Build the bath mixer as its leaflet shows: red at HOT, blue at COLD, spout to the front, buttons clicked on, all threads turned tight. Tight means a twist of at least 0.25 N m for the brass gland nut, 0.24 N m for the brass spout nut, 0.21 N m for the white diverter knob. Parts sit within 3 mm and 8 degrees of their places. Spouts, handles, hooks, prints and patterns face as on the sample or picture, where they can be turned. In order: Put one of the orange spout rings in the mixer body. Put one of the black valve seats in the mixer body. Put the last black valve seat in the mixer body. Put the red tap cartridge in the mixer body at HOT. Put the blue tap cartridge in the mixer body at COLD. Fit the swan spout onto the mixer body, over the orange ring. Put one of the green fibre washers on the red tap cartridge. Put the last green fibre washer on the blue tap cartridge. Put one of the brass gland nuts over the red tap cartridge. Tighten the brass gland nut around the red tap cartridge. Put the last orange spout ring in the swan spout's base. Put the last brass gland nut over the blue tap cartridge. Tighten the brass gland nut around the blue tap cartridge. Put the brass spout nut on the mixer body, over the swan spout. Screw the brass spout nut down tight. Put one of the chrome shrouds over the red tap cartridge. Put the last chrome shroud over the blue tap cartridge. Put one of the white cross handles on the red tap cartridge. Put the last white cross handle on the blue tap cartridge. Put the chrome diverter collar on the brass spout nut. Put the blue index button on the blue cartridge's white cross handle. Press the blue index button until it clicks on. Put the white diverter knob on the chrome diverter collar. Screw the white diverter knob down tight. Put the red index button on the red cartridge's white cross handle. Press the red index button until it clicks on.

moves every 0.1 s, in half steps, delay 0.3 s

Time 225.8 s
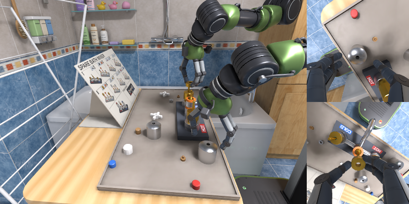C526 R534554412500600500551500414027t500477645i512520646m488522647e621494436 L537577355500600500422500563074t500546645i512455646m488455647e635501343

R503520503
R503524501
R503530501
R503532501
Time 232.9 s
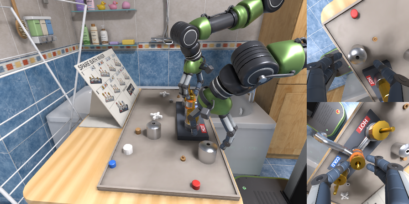C526 R535567412496600495436493423040t500471645i512528646m488528646e604484432 L537577355500600500422500563074t500546645i512455646m488455647e635501343

R501498504503330501500
R503498503503330501500
R501496502501330502500
R503496501501332502500
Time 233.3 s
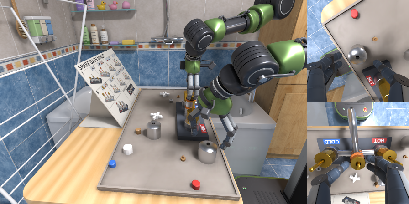C526 R535567412502600493519493402040t500471645i512528646m488528646e616491435 L537577355500600500422500563074t500546645i512455646m488455647e635501343

R501496502500338504500
R501498502500346504500
R498498501500372504500
R496496501500414504500
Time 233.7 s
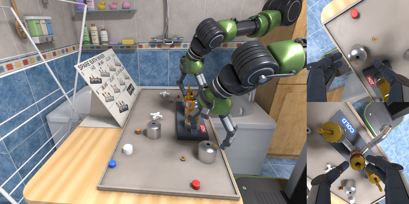C526 R535567412507600497588492453040t500471645i512528646m488528646e626496441 L537577355500600500422500563074t500546645i512455646m488455647e635501343

hold
hold
hold
hold
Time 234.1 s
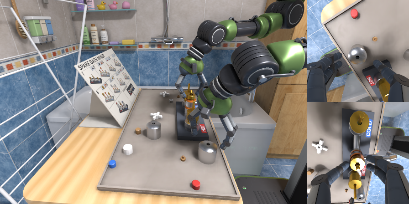C526 R535567412506600501599494514040t500471645i512528646m488528646e630497444 L537577355500600500422500563074t500546645i512455646m488455647e635501343

hold
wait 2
R503500501500510500500t500503500i500497500m500497500
R503500501500522500500t500504500i500495500m500495500
R503500501500546500500t500504500
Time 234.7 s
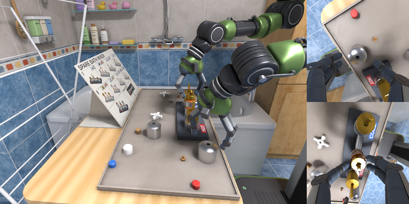C526 R535567412505600501598494519040t500471645i512528646m488528646e630497444 L537577355500600500422500563074t500546645i512455646m488455647e635501343

R503498501500572500500t500504500i500496500m500495500
R503498501500606500500t500504500i500496500m500496500
R501498504501634502500t500505499i500497499m500497499
R501498504501654502500t500514495i500490497m500489496
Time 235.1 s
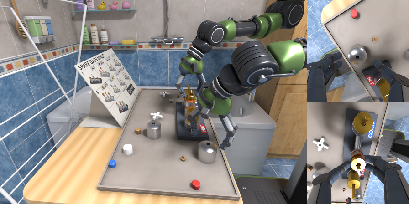C526 R535567412506600500600494506032t500474645i512523646m488523647e629497443 L537577355500600500422500563074t500546645i512455646m488455647e635501343

R501498504503664503500t500523490i500484494m500482493
R501498504503668503500t500525489i500483494m500481493
R501496504503668503500t500525490i500482494m500480493
R503496503503668501500t500524490
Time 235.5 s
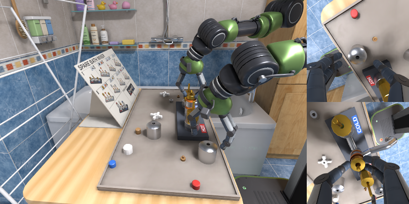C526 R535567412506600496582493443027t500477645i512520646m488521646e623495439 L537577355500600500422500563074t500546645i512455646m488455647e635501343

R503496503503668501500i500482493
R503496501502668499500
R501496502503668497500
R501496502501668497500
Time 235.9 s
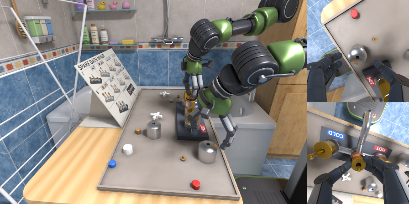C526 R536567412500600493509493401026t500478644i512520646m488521646e612489433 L538577355500600500422500563074t500546645i512455646m488455647e635501343

R501496502501668497500
R501496502501668497500
R501496502499668498500
R501496502499668498500
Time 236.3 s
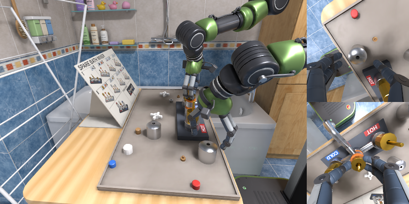C526 R536567412495600496429494429025t500478644i512520646m488521646e601483432 L537577354500600500422500563074t500546645i512455646m488455647e635501343

R501496502497668499500
R501496502497670499500
R501496502497670499500
R501496502498670501500
